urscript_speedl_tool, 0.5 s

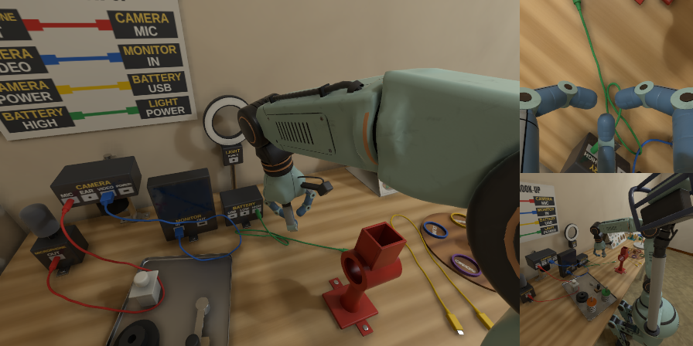R 80 378 362, 28 96 1, -86 25 -44, 21, tips 0 -19 133, 15 9 133, -16 9 133. Base. Camera 487, 0 56 83, 100 0 0

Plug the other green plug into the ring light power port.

speedl(in_tool([0.042, -0.072, 0.055, 0.02, 0.42, -1.12]), a=5)
rq_move(217)
set_thumb([0.000, 0.000, 0.000])
set_index([0.000, 0.000, 0.000])
set_middle([0.000, 0.000, 0.000])
set_base([0.000, 0.000, 0.000])
